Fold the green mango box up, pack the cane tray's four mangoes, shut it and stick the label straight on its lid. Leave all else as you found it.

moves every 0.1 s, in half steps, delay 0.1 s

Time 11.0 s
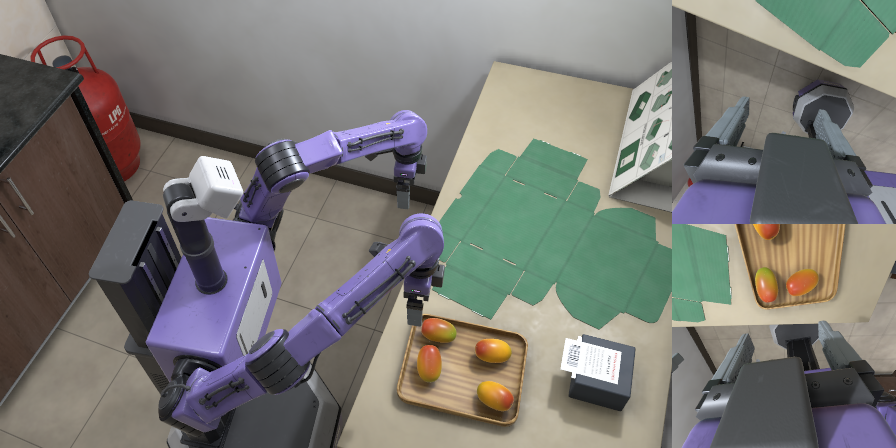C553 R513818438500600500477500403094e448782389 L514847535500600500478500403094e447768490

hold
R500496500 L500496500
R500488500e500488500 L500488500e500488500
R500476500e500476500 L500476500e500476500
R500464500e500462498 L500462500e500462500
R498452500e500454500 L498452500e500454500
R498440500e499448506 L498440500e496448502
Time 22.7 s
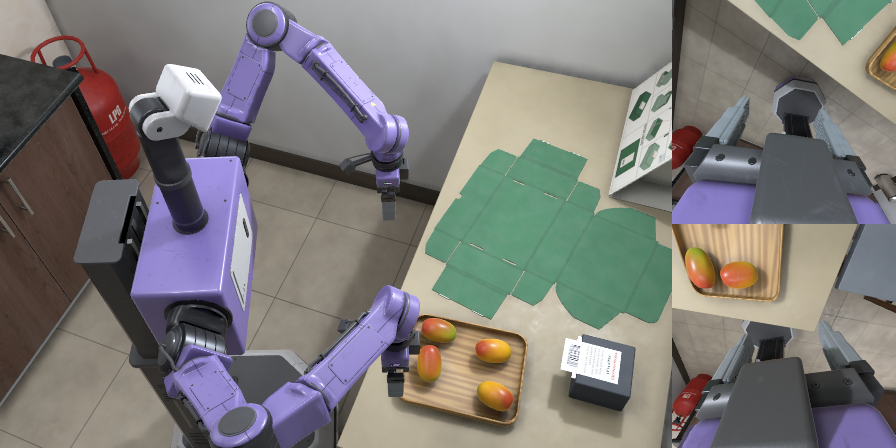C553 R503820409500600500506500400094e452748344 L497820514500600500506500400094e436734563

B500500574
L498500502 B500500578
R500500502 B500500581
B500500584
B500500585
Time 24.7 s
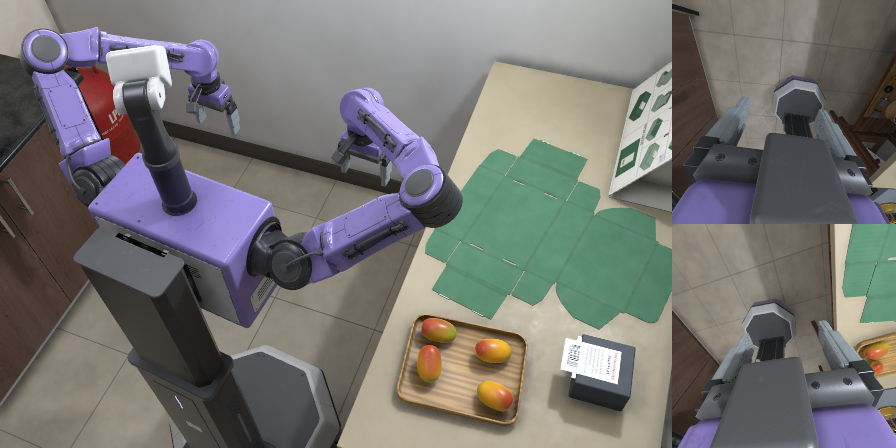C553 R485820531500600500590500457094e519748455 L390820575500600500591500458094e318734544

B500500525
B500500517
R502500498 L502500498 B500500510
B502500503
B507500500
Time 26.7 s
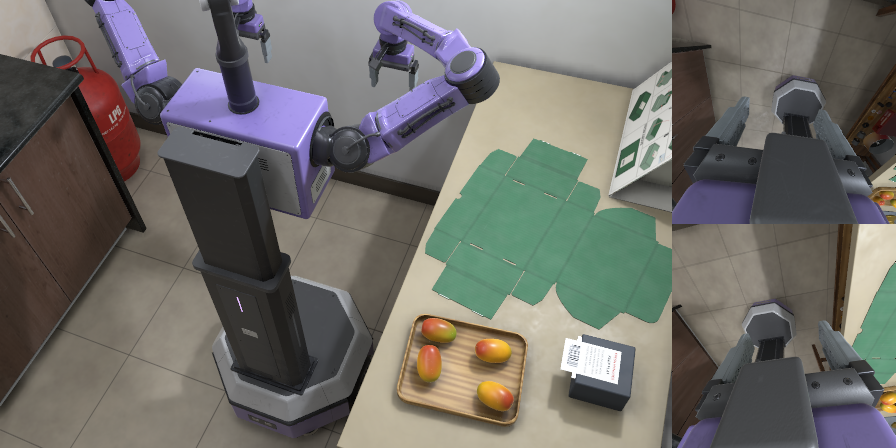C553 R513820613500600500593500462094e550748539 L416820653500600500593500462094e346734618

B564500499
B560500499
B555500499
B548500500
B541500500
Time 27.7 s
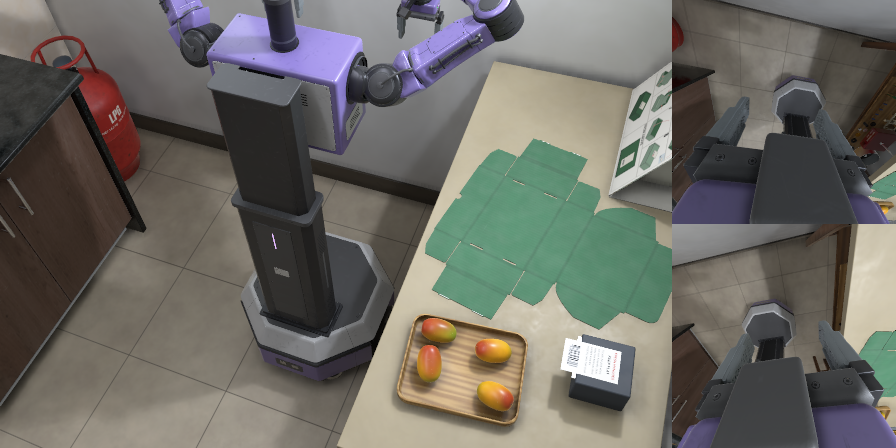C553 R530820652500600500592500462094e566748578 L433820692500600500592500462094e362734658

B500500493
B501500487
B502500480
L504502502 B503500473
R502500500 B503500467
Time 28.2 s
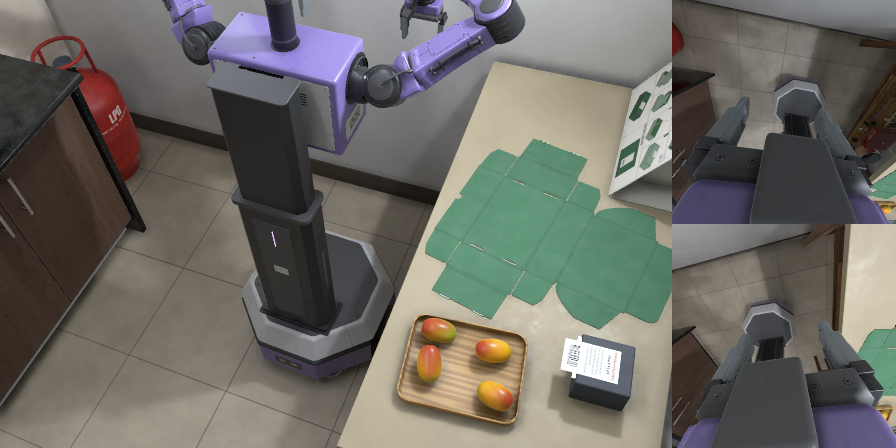C553 R533820648500600500591500458094e567748571 L438820693500600500591500458094e368734663

B504500461
B504500455
R502500498 B505500449
L502500500 B506500445
B506500440
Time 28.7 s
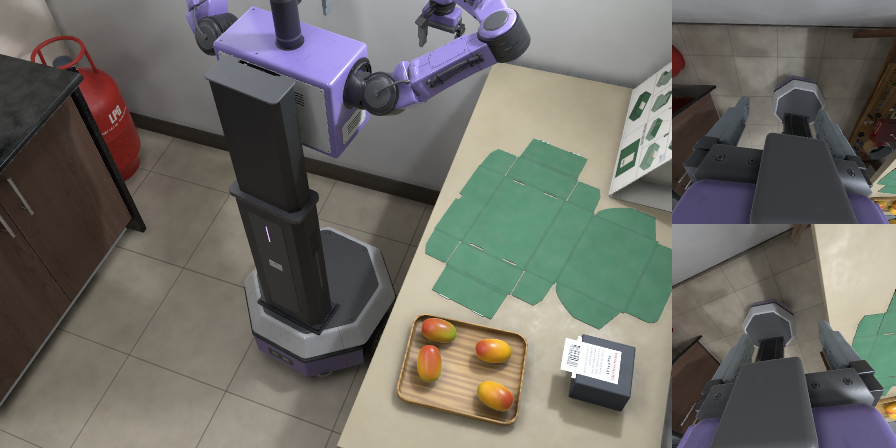C553 R545820634500600500583500444094e566748552 L459820693500600500583500444094e385734676

B506500435
B507499430
L502498498 B508499427
R500500498 B508499424
L502500500 B508499421
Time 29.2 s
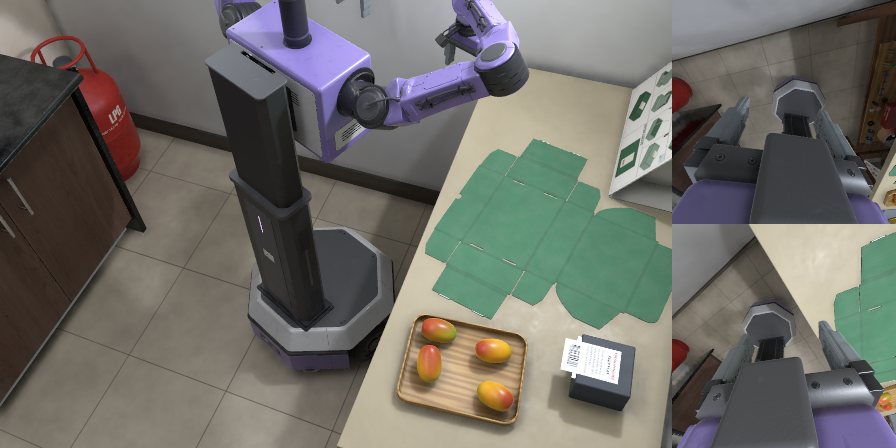C553 R561820606500600500564500423094e558748523 L494820687500600500564500423094e416734690

B508499418
B508499416
B509499414
B509499413
B509499413
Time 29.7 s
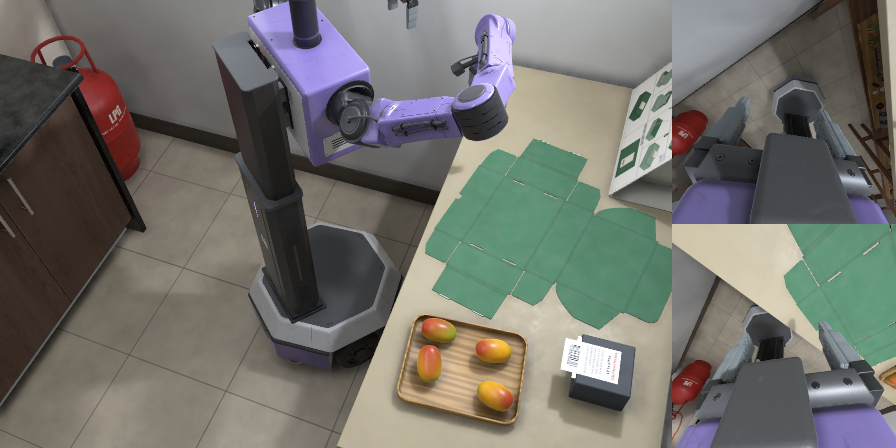C553 R567820575500600500540500408094e540748493 L526820671500600500540500408094e456734695

B509499413
B509499413
B508499413
B508499415
B508499417
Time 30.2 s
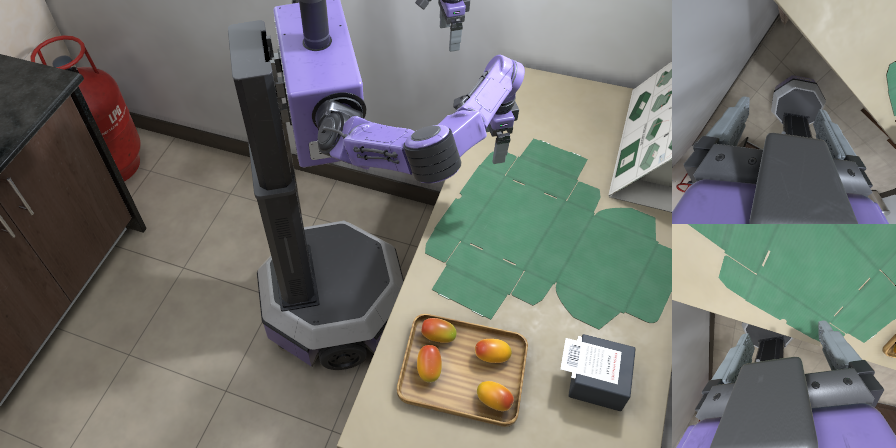C553 R563820535500600500506500400094e512748470 L557820640500600500506500400094e496734688

B508499420
B508499422
B508499426
B507499429
B506499433
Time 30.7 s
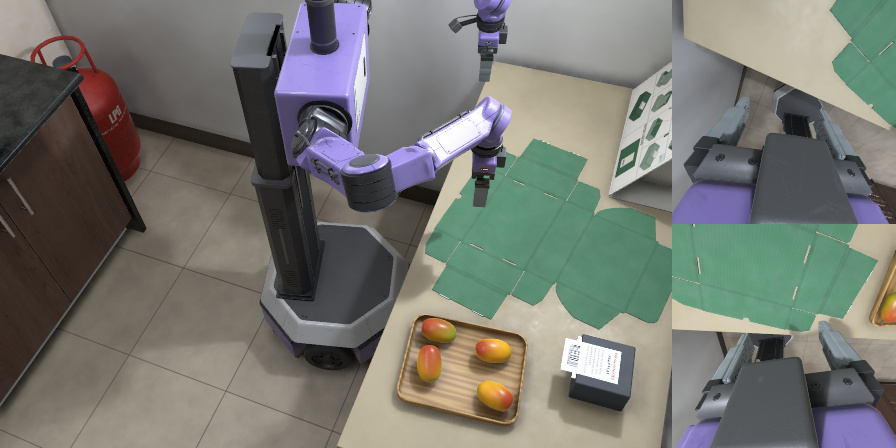C553 R551820508500600500480500402094e483748457 L573820611500600500480500402094e528734671

B506499438
B506499443
B505499448
B504499453
R500500502 L500500502 B504499458
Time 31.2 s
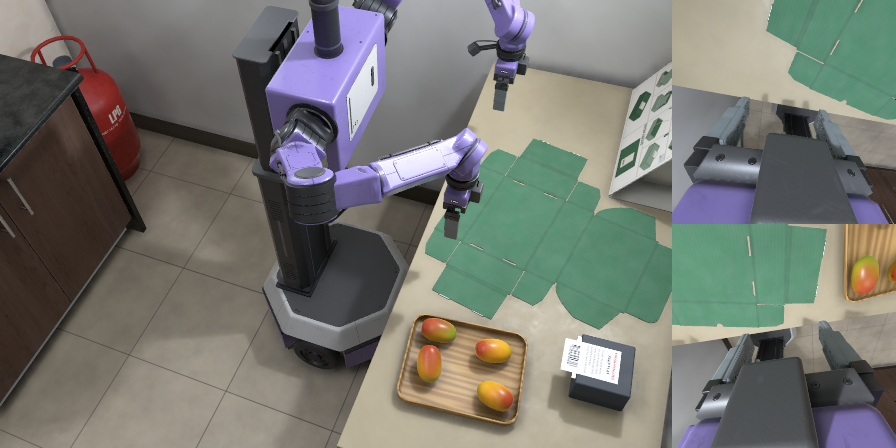C553 R536820488500600500460500409094e459748454 L579820584500600500460500409094e548734654

B504499464
L500500502 B503499471
B502499477
R502498502 B501499483
R502498502 L500500504 B501500490
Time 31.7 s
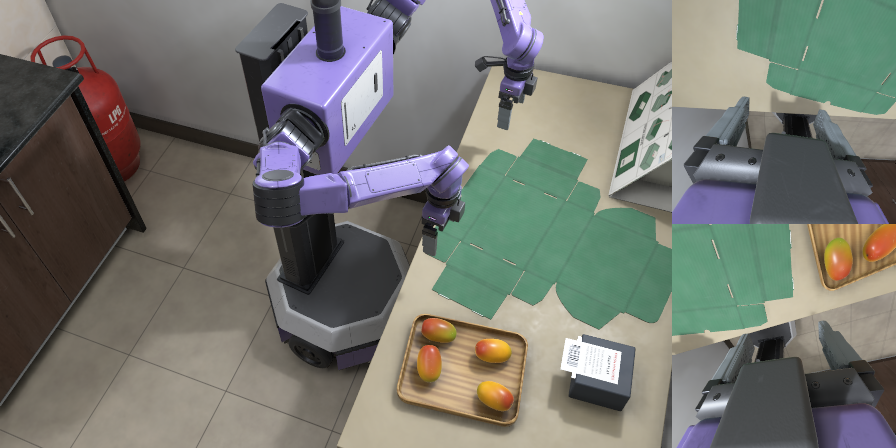C553 R527820479500600500449500414094e448748454 L581820570500600500449500414094e557734644

hold
hold
hold
hold
hold
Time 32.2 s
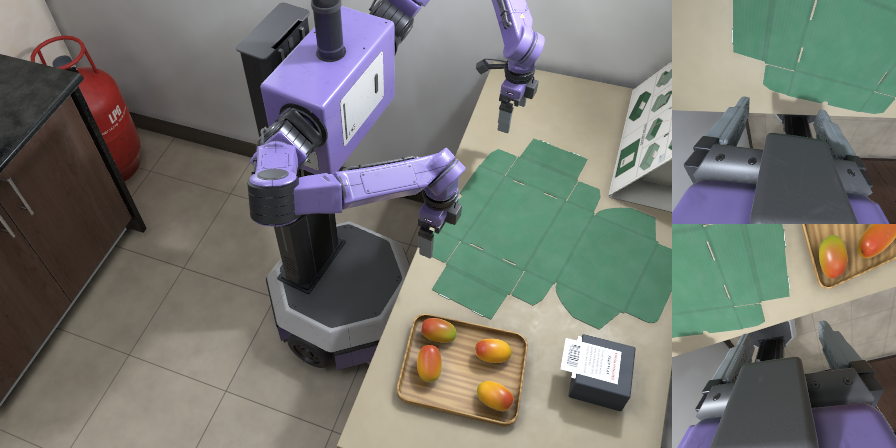C553 R526820479500600500448500414094e448748454 L581820569500600500449500414094e557734644

R537518494502502498500 L538518486498502502500
R578538488504502498489 L577538472496502502489
R610554481504504496500e600516508 L611554459496504504500e558548445
R623560480504504496480e605526511 L623560456496504504489
R621560480504504496500e603534514 L623560454494504503500
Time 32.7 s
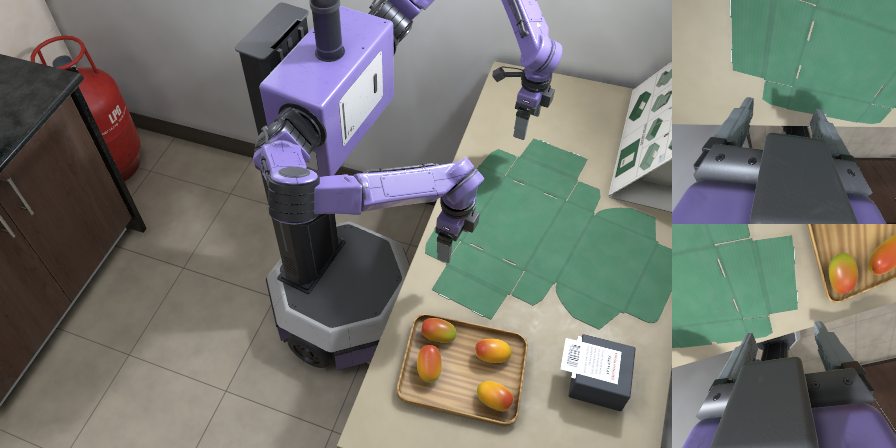C553 R544828476501600503447503416072e462750455 L598828562497600498447497415072e565740636

R616556482505504494489e603542518 L619558456494504501489
R614556481505504494500 L617556457492504501500
R615560479505504492490 L617560457492504501490
R607572477505504494500 L609570459
R595584475505502494495 L595584459496502500495
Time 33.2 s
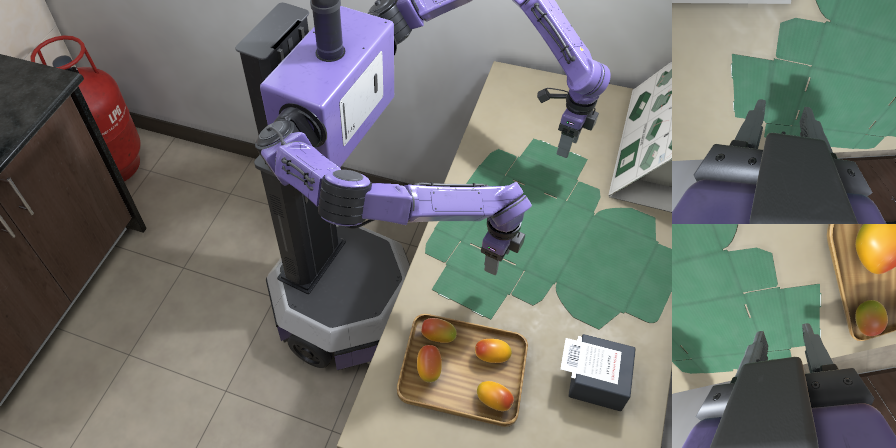C553 R567841472503600507444507417046e483760461 L622841554495600494445492417046e575755620

R577600474e573584529 L576600461496502500500
R559606472e563588528 L560606464
R538580480e540566520 L537580476
R519544488 L518544486
hold
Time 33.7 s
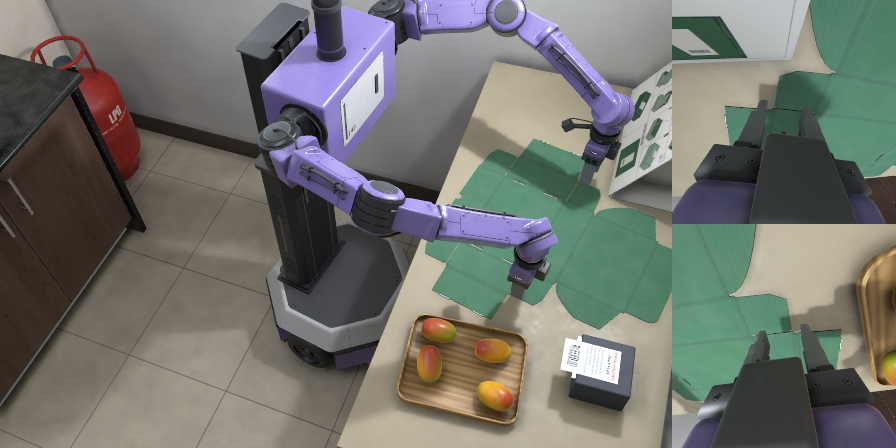C553 R577858467504600508444509417046e495775466 L632858548494600493444491417046e578773607

L498500500
hold
hold
hold
hold
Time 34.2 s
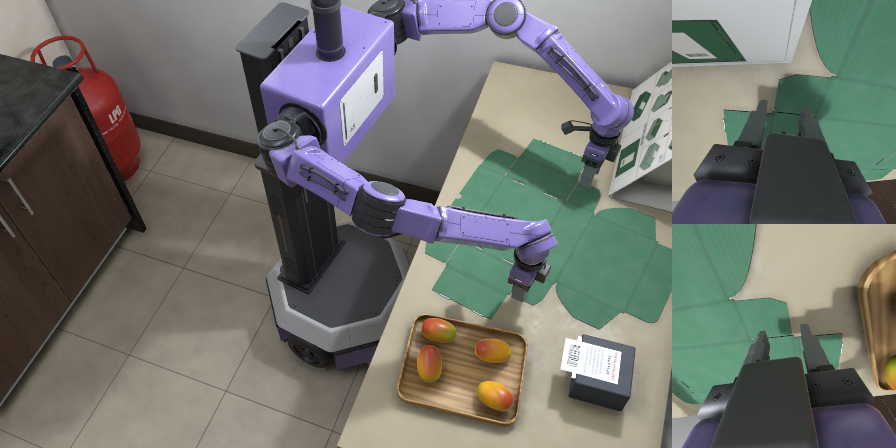C553 R577858467505600508444509417046e495775466 L632858548495600492444491417046e578773607

R502498500 L502500500
hold
R502500500 L502500498
hold
hold
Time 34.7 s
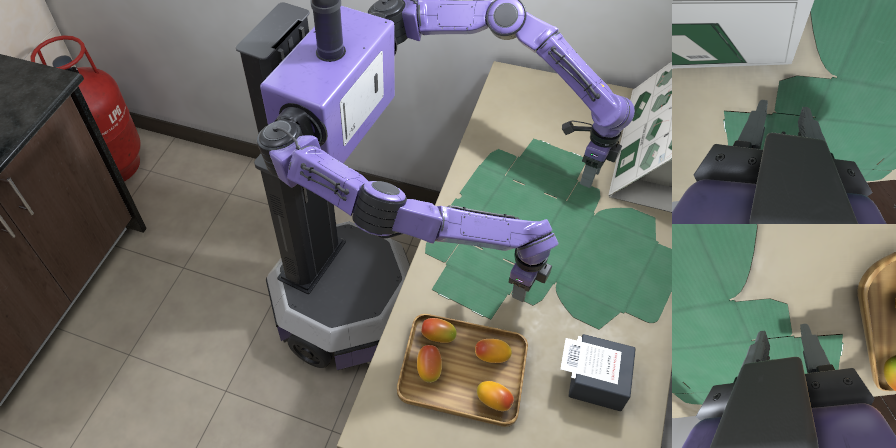C553 R577858467505600508444509417046e495775466 L632858548495600492444491418046e578773606

hold
R502528500 L500528500
R504554502 L500554498
R506560505 L498560498
R507544507 L499544494
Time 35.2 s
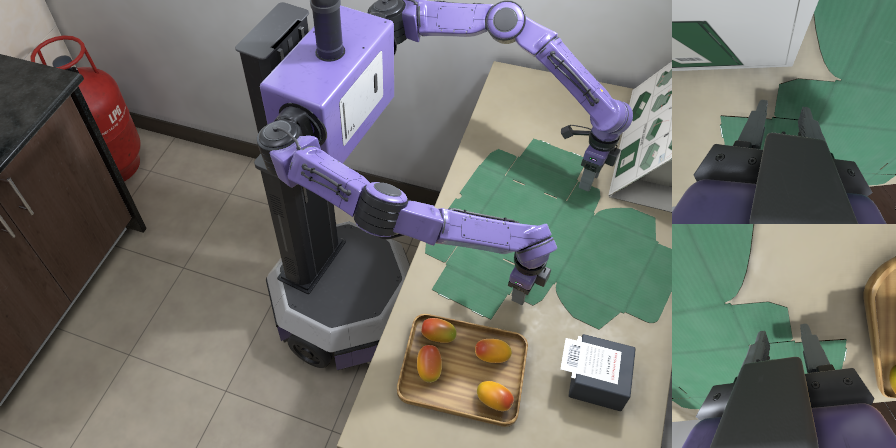C553 R578865468505600508444509417046e497779467 L632865548495600493444491417046e578777605

R509522515 L491522487
R512508519 L486508480
R512506521 L486506480
hold
hold
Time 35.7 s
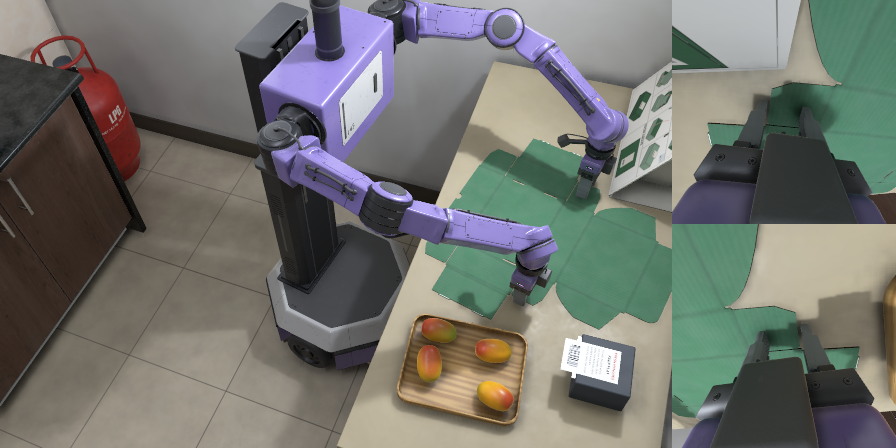C553 R579866470505600507444508417047e499780470 L630866546496600494444492417047e577778602

hold
L497506494
hold
R504504504 L497504494
R504500504 L497500494
R504490504504500496500 L497490492496500504500
R504476504509500495500 L497476494491500507500e504494519
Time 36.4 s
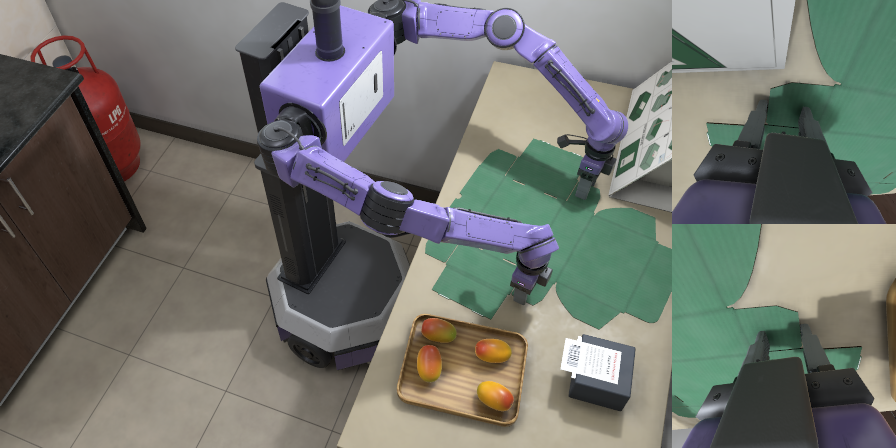C553 R580866470504600507444508417047e499780470 L630866545496600493444492417047e577778602

R505458509513500489500 L495458491485498507500e507482533
R509444515514502481500 L489444487477498506500e509472547
R514436523515502475500 L484436478471498505500
R519436532517502474500e459476466 L479436470467498505500
R526444543519502472500 L472444459465496507500
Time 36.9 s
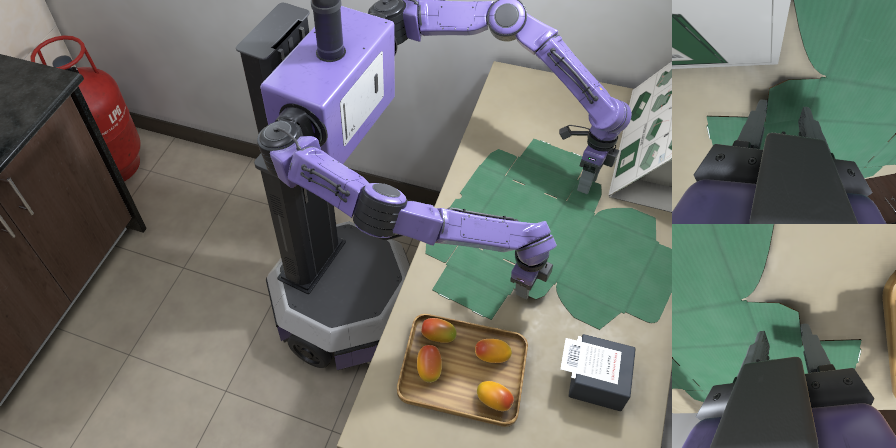C553 R581856472517597515445522419048e493774464 L629856543492597479445478419048e579773611

R533456554523504470500 L465456448463496508500
R533472552521504474500 L465472448469496509500
R524492541 L474492461479498508500
R516510526
hold
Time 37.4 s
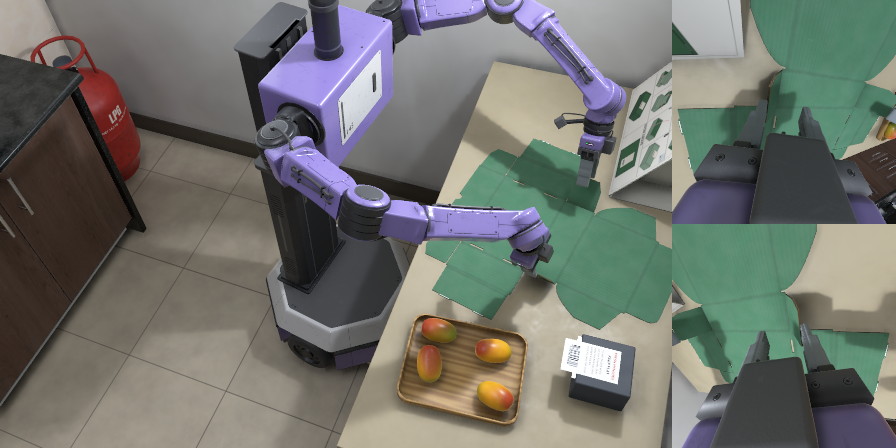C553 R586847479531592523448537423047e489772461 L624846536491592462448464423047e579769617

R507522513506500499500
hold
L495524491497500506500
hold
hold
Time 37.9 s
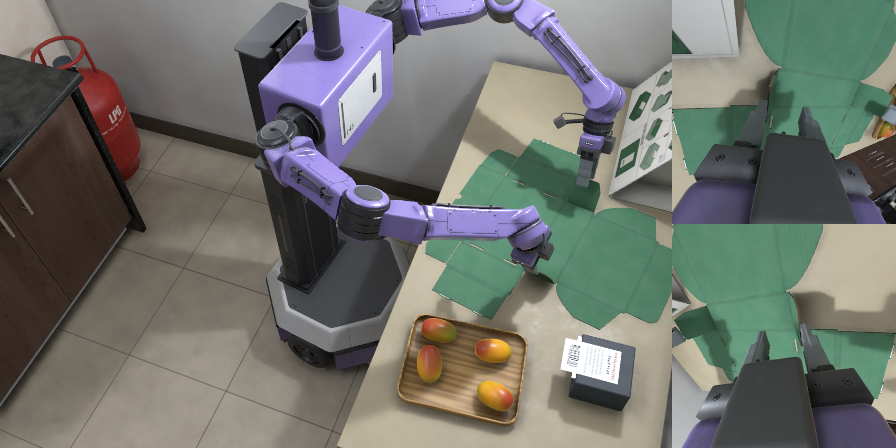C553 R586846479532592523449538423047e489772461 L624846536491592462448463423047e579769617

R510522517509502493500 L490522483489498505500
R516520526512504485500 L484520476481496506500
R521518532514506479500 L479518468475496506500
R524522539514506481500 L477522466475494506500
R530528545511504487500 L472528457481496506500
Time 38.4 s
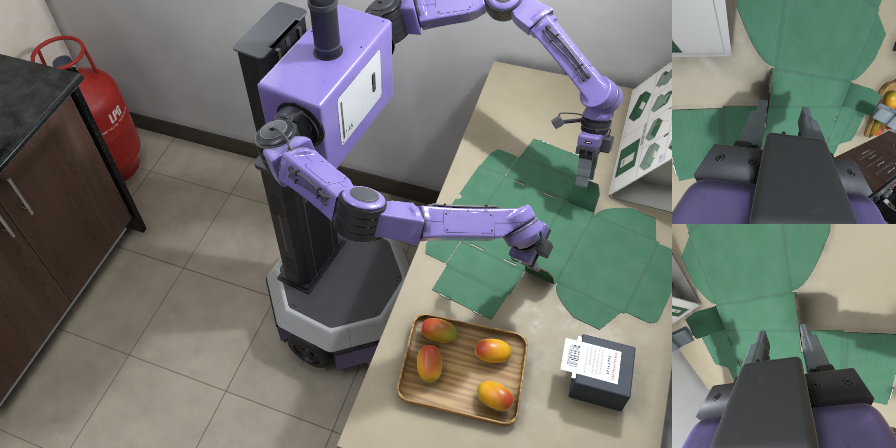C553 R588844482542587526451546426046e486772459 L622844533492587452450454427045e579769621

R535536554 L467538450
R538550558e536528524 L463550444
R539560554 L467556444
R537534548504500498500 L471532449
R524530543 L468530461
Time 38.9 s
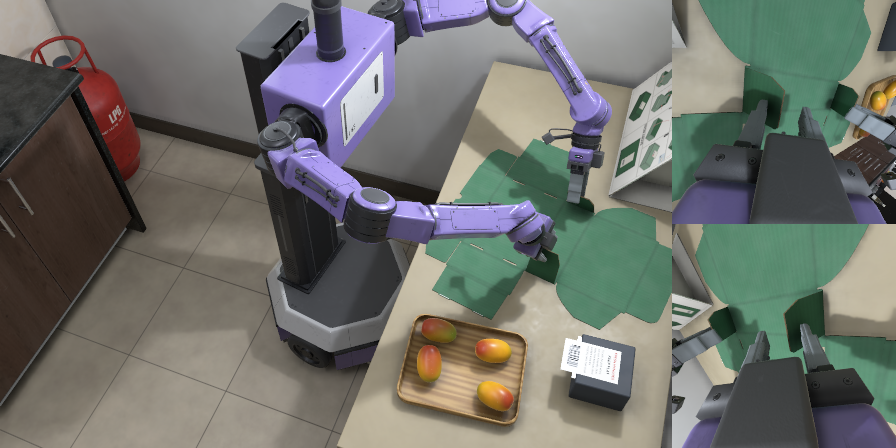C553 R595851492544585528451549428047e493776464 L616851523490585448452450428046e579772616

R515534536 L473536471e501524474
R516540526 L482540476e500524480
R515540516 L492542483e501528486
R509534509 L495534487500500500500
R503526506 L495524493
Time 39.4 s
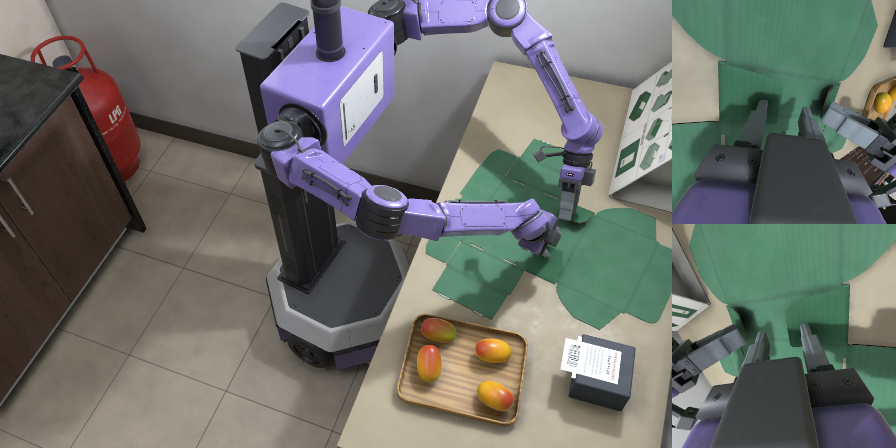C553 R599859498544585529451550428046e498781468 L612859517490585448452450428046e579777612

R502518504 L496516498
L496514498
R500506500 L498506500
R491472489500500502500 L507472513502500502500
R481434474497500506500 L517432528504502500500
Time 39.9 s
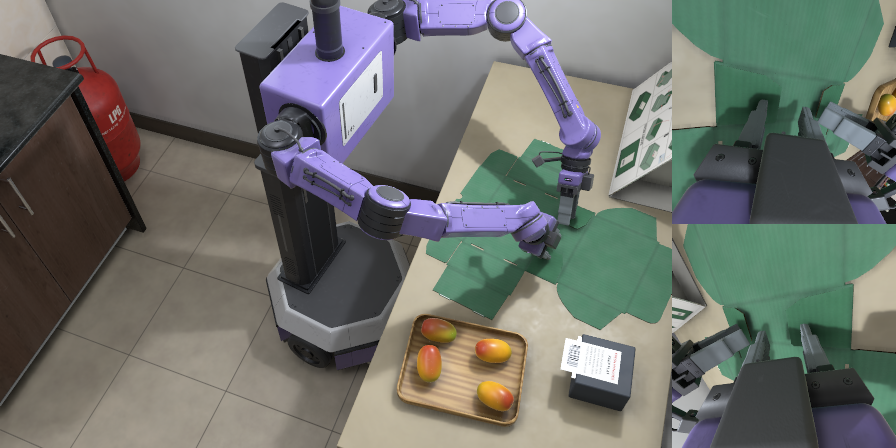C553 R599860498545585529452550428046e498781468 L611860517491585448451450428046e579776611

R468402455493498511500e470436477 L530402545514502497500
R455396447488496521500e472436483 L530394561524504496500
R431418451485492531500e469442485 L518420582534506497500
R407450461484492537500 L502450601538508498500
R384480474484492539500 L480480617540508500500
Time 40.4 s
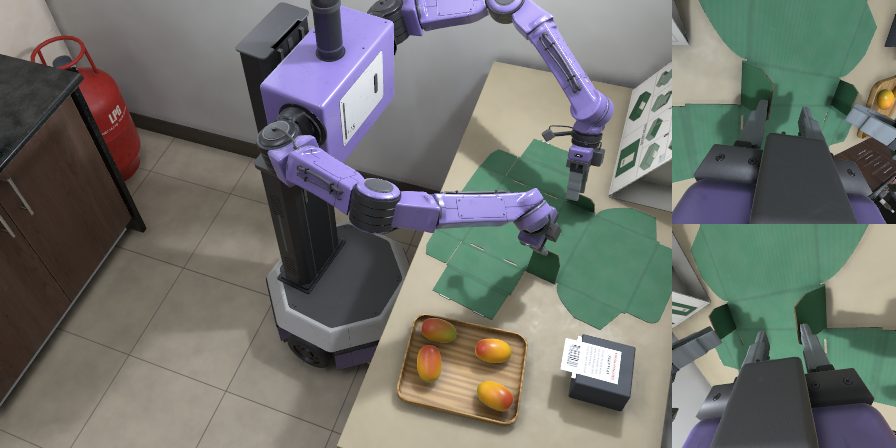C553 R588842489530592523448536423046e491768464 L616842531491593463448464422046e577763617

R371498487486492537500 L463498625538508502500
R367514505487494531500e450460477 L448516621532506501500e486460559
R370528517490496523500e448470475 L436530614526504499500e485468567
R375542526490498515500e448476477 L429542605518502498500e485474571
R378548532491500511500e450478479 L424546601515500495500e481476570
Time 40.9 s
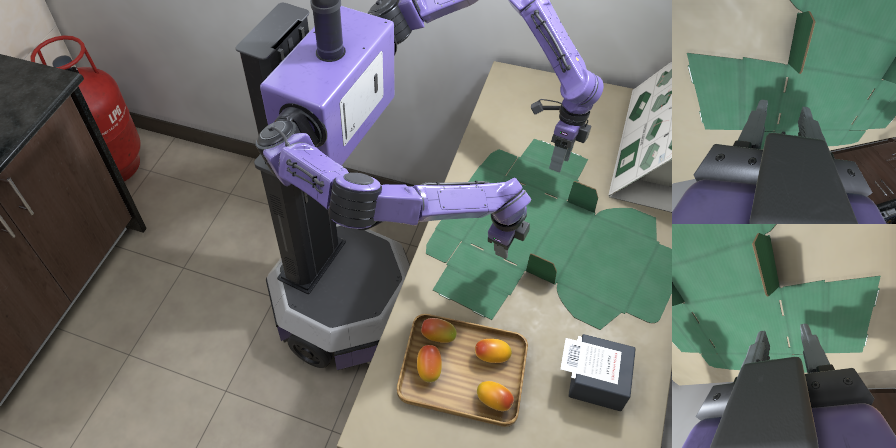C553 R564844489512598515445520419046e481760459 L607845553490598483445480419046e574754630

R380550536491500509500 L420548596511500495500
R380548538491500507500 L420548594511500495500
R382550536493500507500e467484491 L422550593509500495500
R392552533493500507500e477492492 L427554587508500497500e483492547
R421562526e496508496 L443564563506500499500e496506524
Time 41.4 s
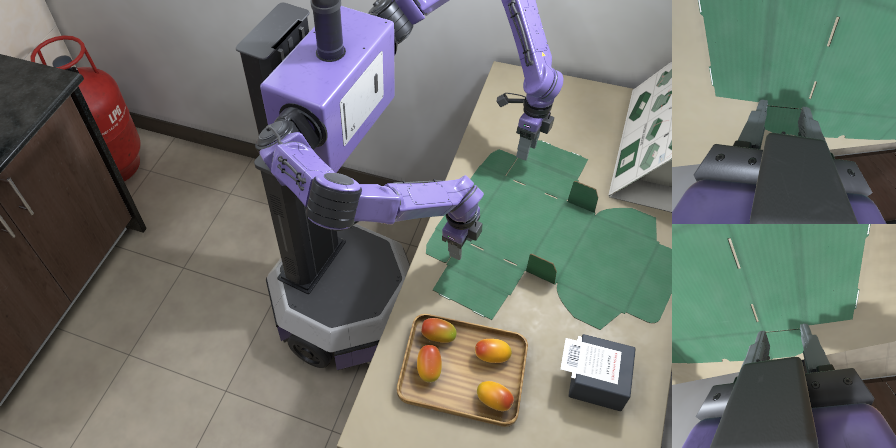C553 R539855496507599509444511418046e472756456 L591855573495599490445489417046e570750643

R454568517e516518500 L464570537e510518497
R481562510e524522502 L482560514e516520481
R497544508e524518504 L492542499502500500500e514516479
R507524513e523512508 L491522487
R512508521498500500500e527508513 L486510480
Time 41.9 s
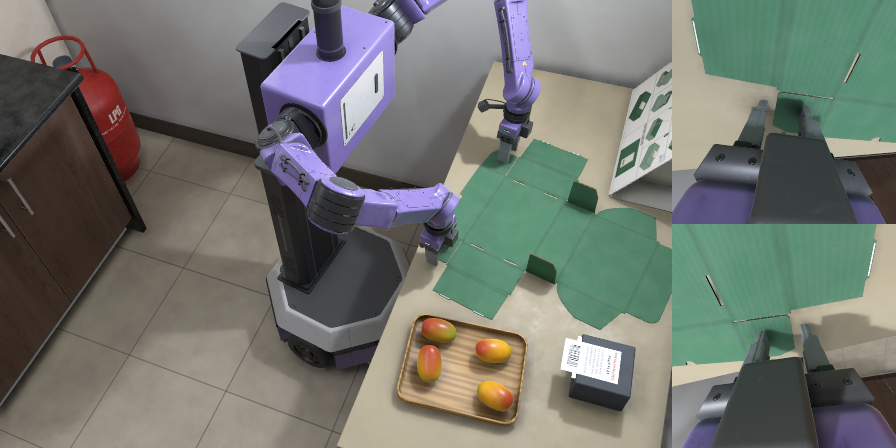C553 R531866500505600507444509418047e476759457 L585866579495600493445491417047e572753641

R512508521e521506510 L486508480
hold
R507506509 L495506491
hold
hold
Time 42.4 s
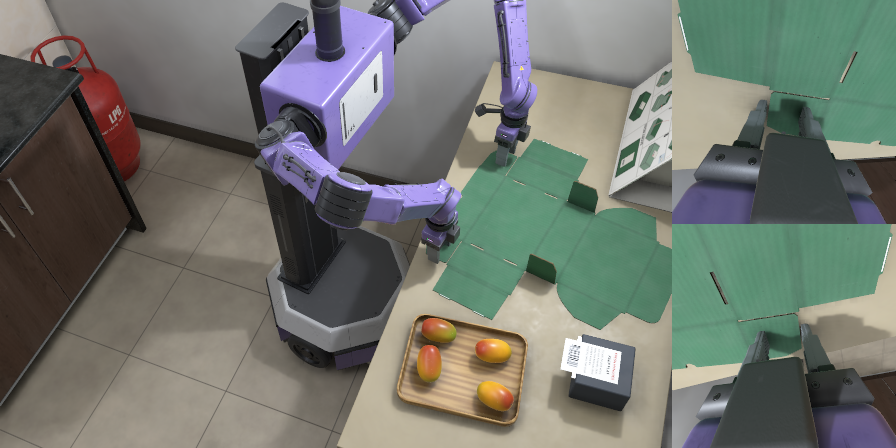C553 R532867502504600505444506417048e479759458 L583866577496600494445493417047e572752638

R506502505 L497502494
R506496505 L497496494
R506484505509500495500 L497484494491500505500
R506468505513500491500 L497468492487500509500
R507450511517500488500 L493450487483500510500
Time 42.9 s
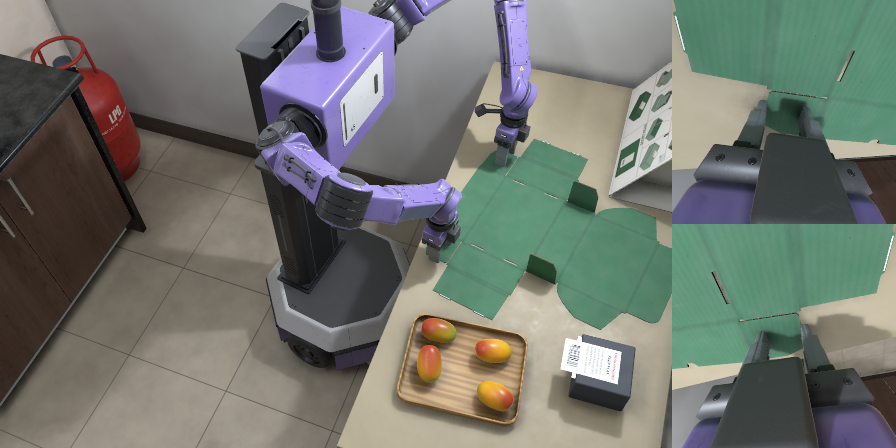C553 R533865502505600508444510418047e477758457 L583865577494599491445490417047e571752641

R512440519520500486500 L486440482479500512500
R517438528524500484500e448504475 L481438474476500516500
R525442535526500482500 L475444465474500518500
R532452545530500481500 L470454455472500519500
R537464552530500481500 L465464446470500521500e499534534
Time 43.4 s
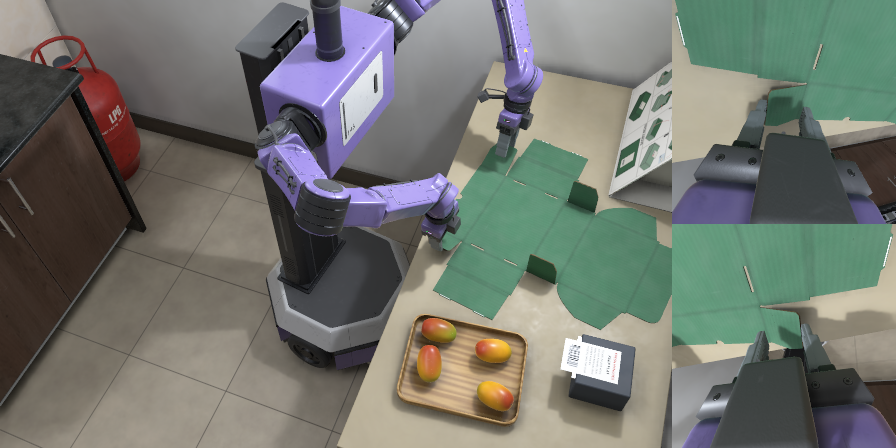C553 R535853505514597520446525420049e467758453 L581853573486597479446475420048e568753652

R532482543524500484500 L470482455e504534522
R523500530 L481502470485500513500e505528513
R514514518
hold
hold
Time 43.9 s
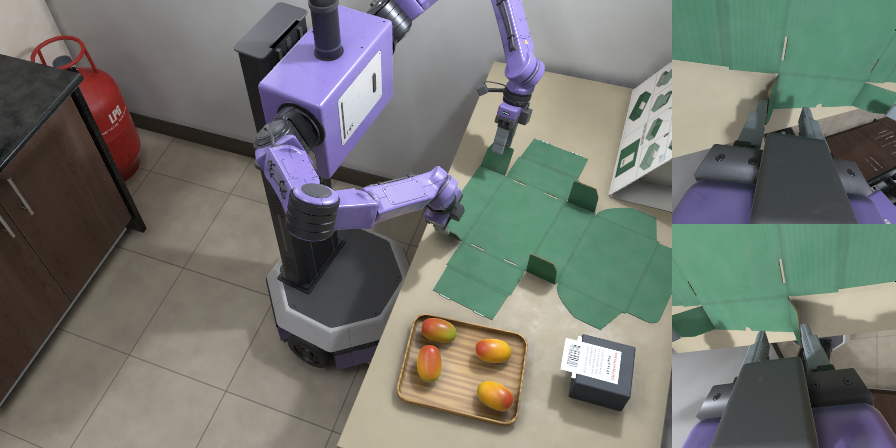C553 R538847511521593530448536423047e465759452 L577847568480593470448464423047e567756655

hold
R518518524517500490500 L484518474483500512500
R530516541528498485500 L472516457474500519500
R539520556526500484500 L463520444476500520500
R505508492498500504500e502496502 L512508501504500500500
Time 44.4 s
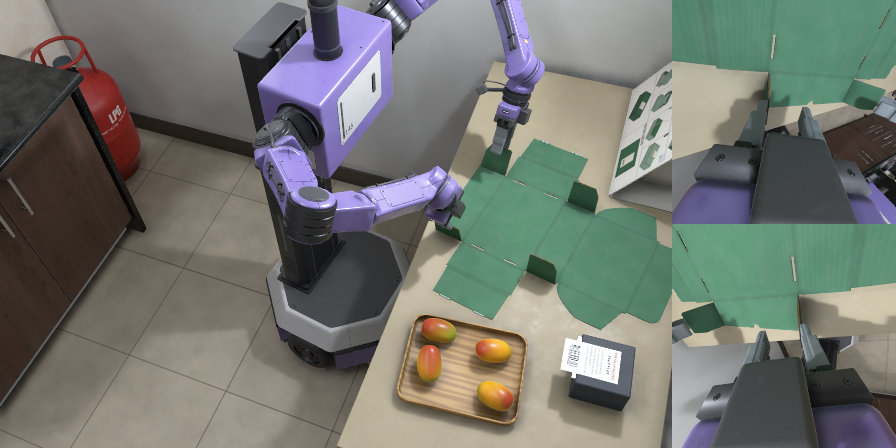C553 R542844516527588538451547427044e465761451 L573844562475589461450454427044e568758656

R494514475e496490502
R491514471e490494499
hold
hold
R510502505509500493500 L495502489489500505500
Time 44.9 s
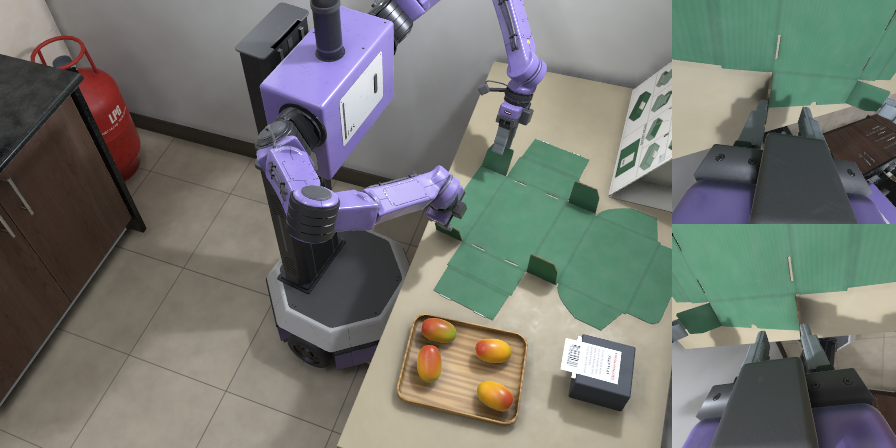C553 R540846512523592533449540424046e465760452 L577846566478592467449460424046e567756655

R517500514515500489500 L490500481483500508500
R527498529517500488500 L479498466481500510500
R534500540515500489500 L472500455485500511500
R541508548 L465508446
R543518553e560504520 L464518442e523498454
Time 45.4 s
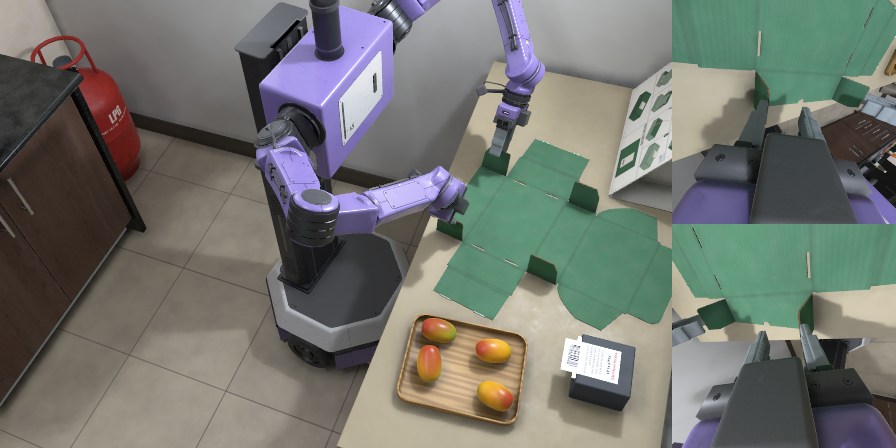C553 R544844518528587541451550428046e467762452 L572844560473587458451451428045e568758655

R543532553 L464532442
R539534550 L467536446
R526544541 L470544459
R519552530 L477550470
R514554520e539524516 L486554479
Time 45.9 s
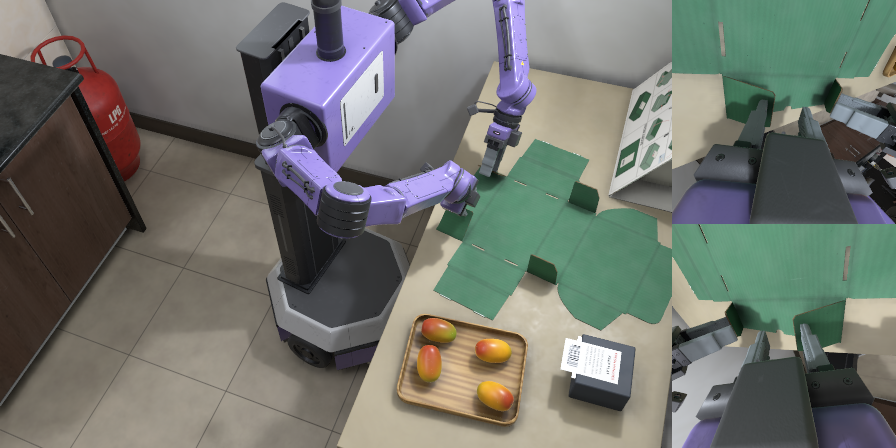C553 R552853529528586542452550428046e481763457 L565853549472586458452450428046e574758642

R511552513 L493552485498500500500
R505544507 L497544492
R502536504 L498536496
R500526502 L498526498
R500520502 L498520498
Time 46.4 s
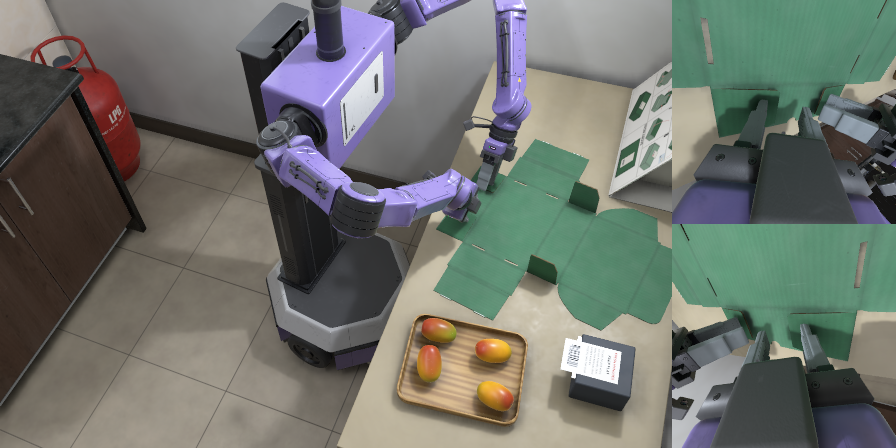C553 R553860530529586542452551428046e485767459 L565860548472586457452449429046e576762637

hold
R500508498 L500508500
R493474485500500502500 L511472513502500500500
R483434468498500504500e450472477 L521432528504500498500e477474552
R471402451489500507500e434450477 L534400546511502493500
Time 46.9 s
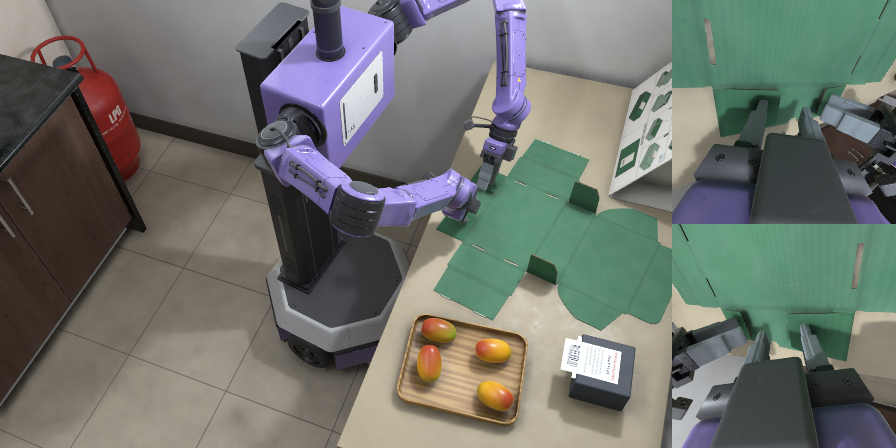C553 R552857528528587541452550428046e483765458 L567857549473587458451451428046e574760640

R459392446481498512500e433438485 L537394554520504486500
R460418454477488514500 L534418540522514482500
R471448465475476512504 L533450515520524482504
R482478476477466508500 L531480491516534481500
R487492485479460506505 L530494477514540481505
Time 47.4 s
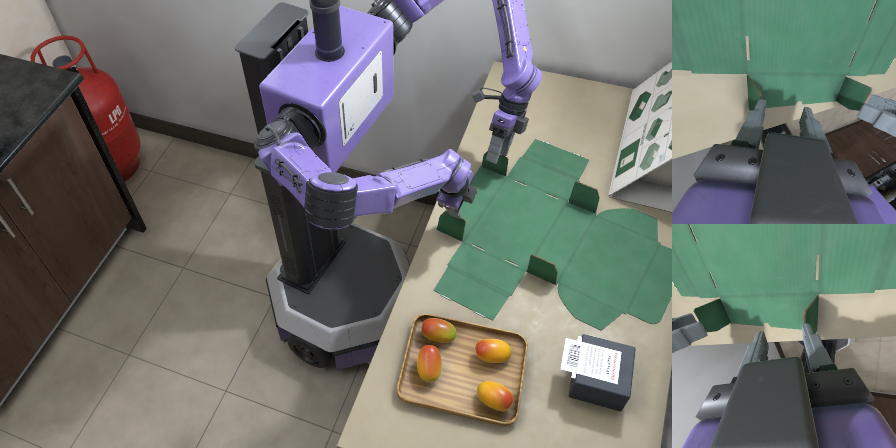C553 R545842519519594529457535417050e474756457 L574842556480594472438466429050e569750643

R487498489480458504500 L525502472512542481500
R485500492480458504505 L523502472510544483505
R487500491480458504500e517498510 L523502472510544483500
R489502491480458504504e517502508 L525502472510542483505
R489502491480456504500e517498510 L527502471510542481500
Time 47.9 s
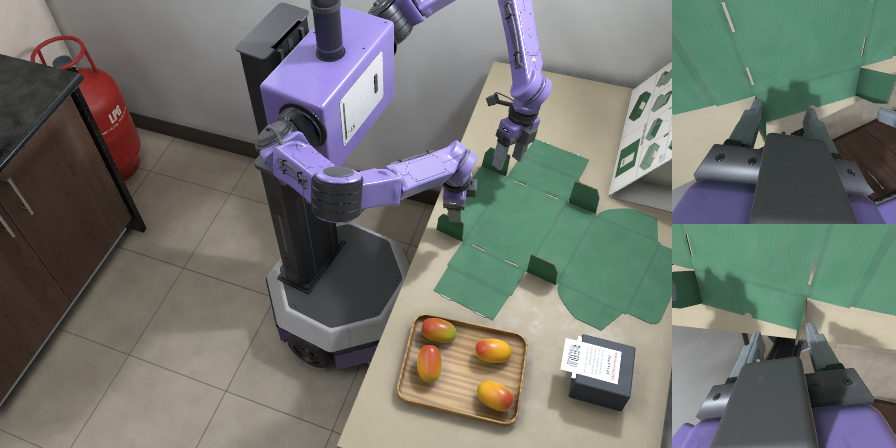C553 R543842517508598519484520403065e477755459 L579842550486598485415480451065e572749630

R489502491480456502505e517494512 L525502468510542481505
R489500491482456502500e515494512 L523502468510542483500
R491500491484458502505e513498509 L522504466508542485505
R493502493486458503500e511500507 L518508464503542486500
R495502493486456501504e510502505 L512512459497542488504
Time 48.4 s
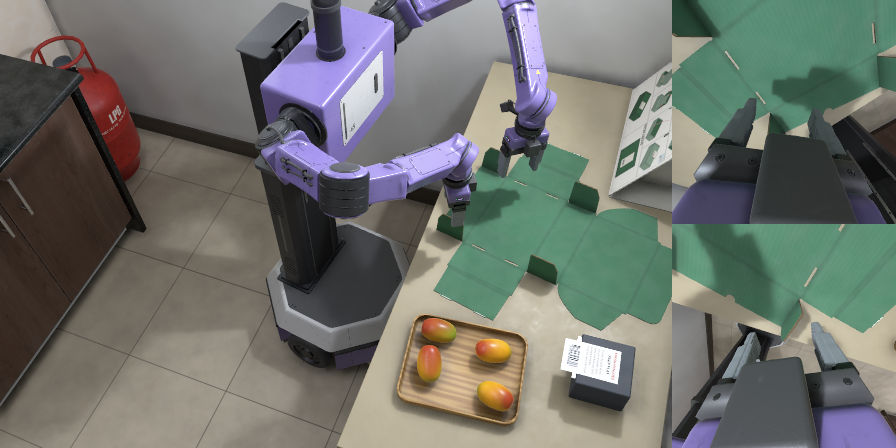C553 R541842515502600507519507402079e480754461 L584843542495600495402494482079e573750619

R495504493488456501500 L505514452491540491500
R494504495490454501504 L499518448484538494503
R496504496492456499500 L492522441480538498500
R498504496494454499503 L488526437476538502500e519550492
R500504496496454500500 L485526434473538505500
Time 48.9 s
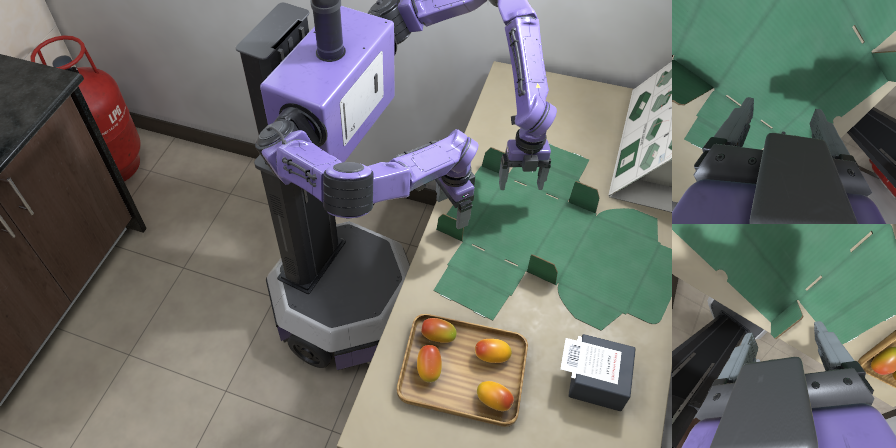C553 R540843514501600501547501412086e481755461 L584847531495599486400497508082e575757614

R500506498498454500503 L481528432471536507505
R500506498500454500500e501524490 L481528434469536507500
R500506498500454500500 L479528434469538507500
R500506498500454500500 L479526434469538507500
R500506498500456500505 L479526434469538507507
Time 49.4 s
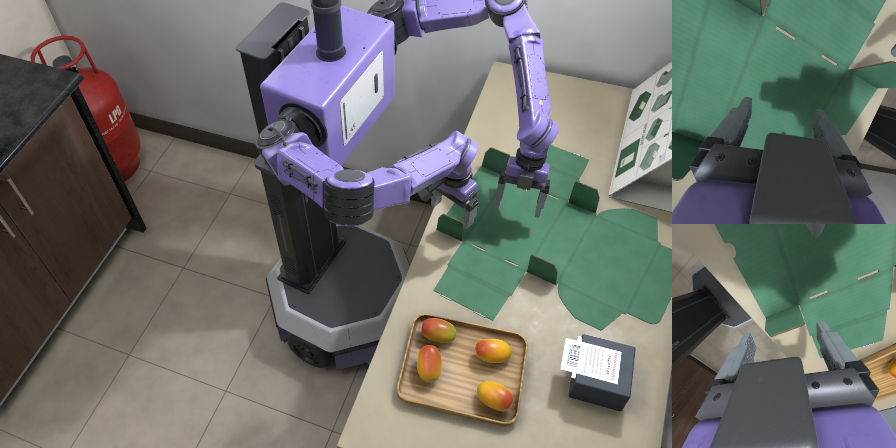C553 R540844513501600501574500433089e481759460 L579853517484594469407496536087e578770612

R500504498500468500500 L479526434469536507500
L480526438471534505500
L484518456480524504500
L492510477
hold
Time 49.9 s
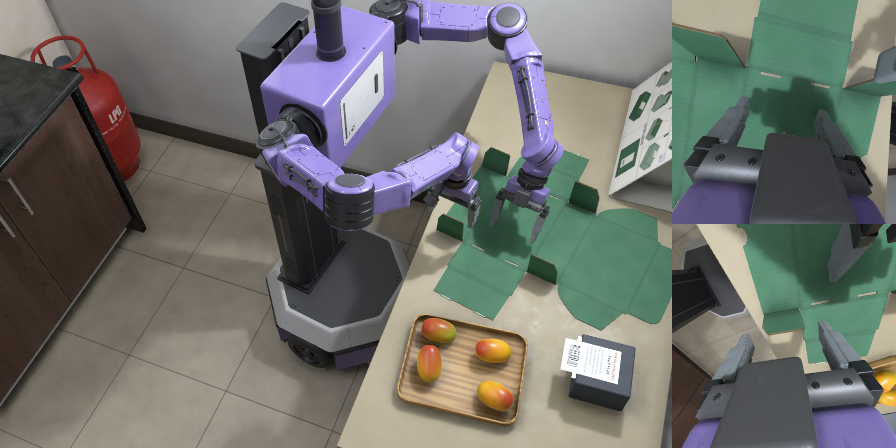C553 R540844513501600501583500444094e481760459 L576857506472587458417501556094e579781607

R500500502
hold
hold
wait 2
R498500502 L498498500
hold
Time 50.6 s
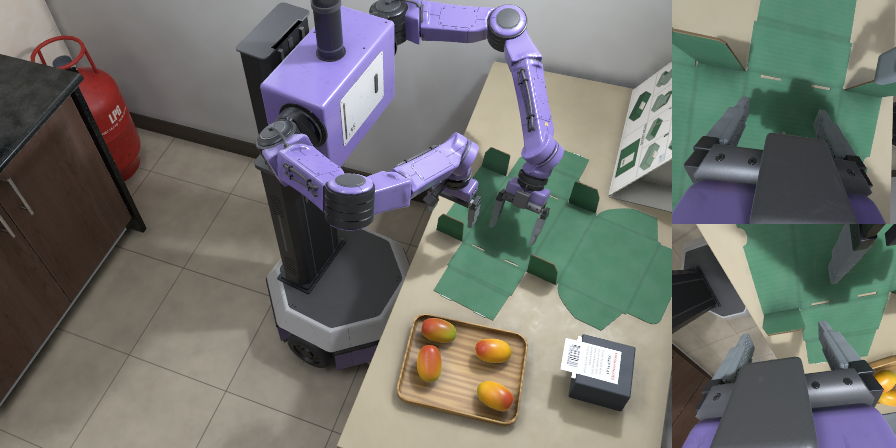C553 R540844513501600501583500444094e481760459 L576857506472586458417501556094e579781607

hold
hold
R500528500e506520497 L498518500e500518500
R502558498e516538498 L500538500
R502582498 L500554500
R504584496 L502554498
